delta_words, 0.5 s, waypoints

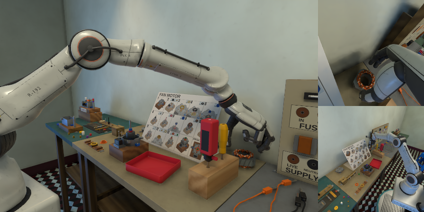R 333 281 706, 2 98 21, 96 4 -26, 94, tips 21 9 177, 34 124 178, 9 125 178, -14 57 94, -30 56 85. Base. Camera 366, 0 17 99, 100 1 0

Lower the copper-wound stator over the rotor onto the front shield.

R right 1 down 44 away 1 tipaway 0 open 1t500499500i500499500r500500500l500500500 B500500500
